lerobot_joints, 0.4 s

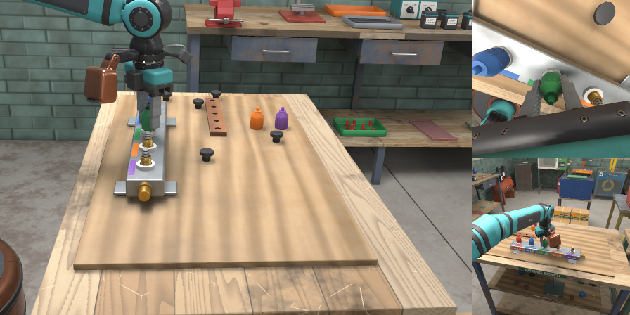R joints 11 2 100 0 78 128, 665 -112 90, 0 0 -100, 66 -75 0, 31. Camera 788 -1309 525, 5 92 -40, 100 -4 5
{"j1.pos": 10.6, "j2.pos": 1.9, "j3.pos": 99.7, "j4.pos": 0.2, "j5.pos": 78.1, "j6.pos": 128.2, "grip.pos": 28}

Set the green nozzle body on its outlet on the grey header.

{"j1.pos": 10.5, "j2.pos": 2.1, "j3.pos": 99.7, "j4.pos": 0.1, "j5.pos": 78.4, "j6.pos": 149.3, "grip.pos": 42}
